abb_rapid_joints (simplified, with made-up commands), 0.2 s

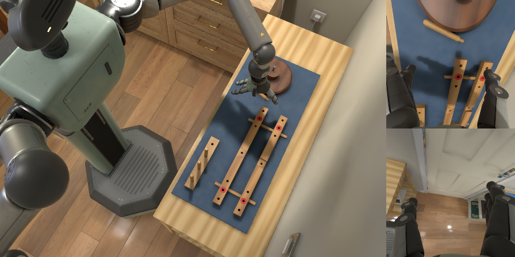R joints 137 1 105 138 77 -16 -159, 446 -491 455, 74 -11 -66, 17 -92 34, 126, tips 0 -75 145, 23 74 147, 0 74 147, -23 74 147. L joints 79 64 -109 94 -57 -14 -55, 501 441 112, 12 8 -99, 98 12 13, 126, tips 0 75 145, 23 -101 130, 0 -74 146, -23 -101 130. Torso joints 885. Base. Camera 614 -245 1417, -19 30 -93, 86 51 -1
T_ROB_R: MoveAbsJ [137.0,1.1,104.7,137.7,76.6,-16.2,-158.8], v10, fine, tool0;
T_ROB_R: g_MoveTo 126.1;
T_ROB_R: Set_thumb [0.0,-75.3,145.1];
T_ROB_R: Set_index [23.0,73.6,146.7];
T_ROB_R: Set_middle [0.0,73.6,146.7];
T_ROB_R: Set_ring [-23.0,73.6,146.7];
T_ROB_L: MoveAbsJ [79.3,64.2,-109.0,93.6,-57.4,-13.9,-54.9], v10, fine, tool0;
T_ROB_L: g_MoveTo 126.1;
T_ROB_L: Set_thumb [0.0,75.3,144.7];
T_ROB_L: Set_index [23.0,-101.4,130.4];
T_ROB_L: Set_middle [0.0,-74.3,146.3];
T_ROB_L: Set_ring [-23.0,-101.4,130.4];
Set_torso [884.9];
Set_base [0.0,0.0,0.0];

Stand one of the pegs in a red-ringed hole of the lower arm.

T_ROB_R: MoveAbsJ [136.9,1.2,104.8,137.7,76.6,-16.3,-158.9], v10, fine, tool0;
T_ROB_L: MoveAbsJ [79.9,62.4,-111.5,92.4,-59.4,-16.6,-61.2], v100, fine, tool0;
T_ROB_L: Set_thumb [0.0,76.3,144.8];
T_ROB_L: Set_index [23.0,-102.4,129.5];
T_ROB_L: Set_middle [0.0,-74.9,146.5];
T_ROB_L: Set_ring [-23.0,-102.4,129.5];
Set_base [0.2,-0.2,0.0];
